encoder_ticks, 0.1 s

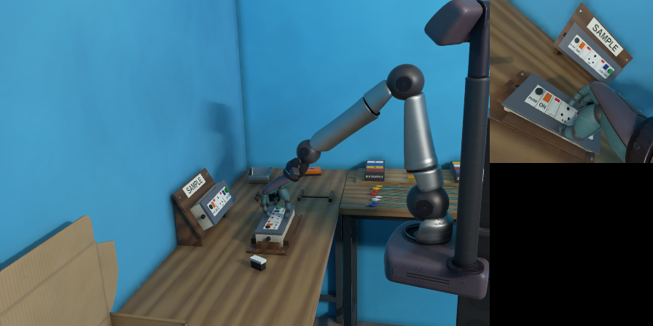R joints 0 12 6 115 13 17 -19, 513 77 870, 0 0 -100, 97 24 0, 30, tips 16 12 124, 16 69 124, 7 44 68, -10 40 60, -21 40 54. Torso joints 529. Base. Camera -152 1365 1465, 49 -83 -28, -87 -49 -7
2042,2181,2113,3360,2192,2242,1832,30,16,12,124,16,69,124,7,44,68,-10,40,60,-21,40,54,529,0,0,2048

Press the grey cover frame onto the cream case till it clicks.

2049,2195,2123,3377,2203,2208,1817,28,15,17,124,15,76,125,7,44,68,-10,40,59,-21,40,55,527,0,0,2048
